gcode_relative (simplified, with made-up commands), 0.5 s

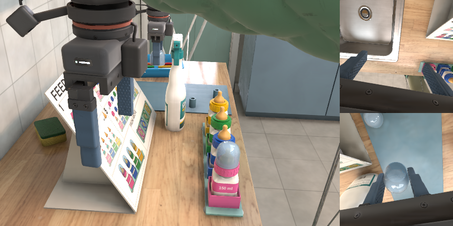R 730 -135 1063, 1 0 -100, 9 -100 0, 44. L 633 527 1207, 0 0 -100, 0 -100 0, 110. Base. Camera 491 874 1430, 17 -86 -48, -98 -20 2

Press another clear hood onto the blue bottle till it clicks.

T1 G91 G1 X-102.2 Y-38.9 Z11.3 A-0.1 B0.0 C0.5 S36.8
T2 G91 G1 X-0.5 Y-1.0 Z0.7
M100 (base) 0.1 0.0 0.1
